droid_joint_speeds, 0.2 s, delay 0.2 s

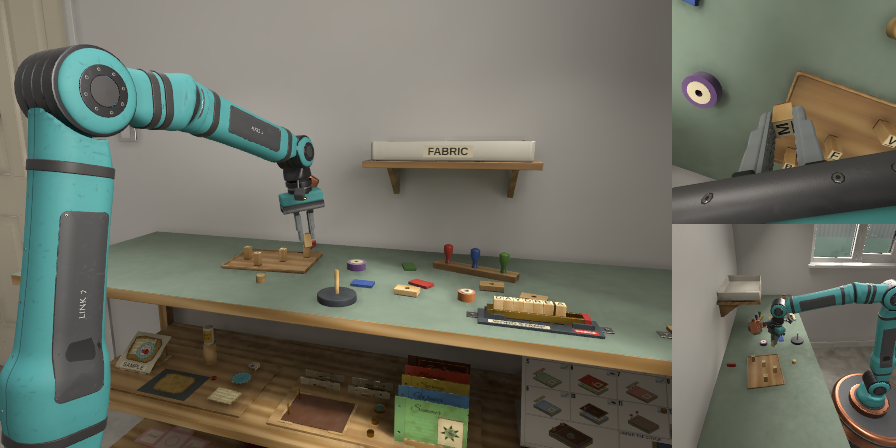R joints 15 5 100 -3 67 -44, 704 -186 904, 11 -9 -99, -50 86 -13, 19. Base. Camera -366 -519 1163, 95 22 -20, 23 -97 -1

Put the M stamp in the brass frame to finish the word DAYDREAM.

[0.41, 0.00, 0.00, 0.07, -0.07, -1.01, 1.00, 0.000, 0.000, 0.00]
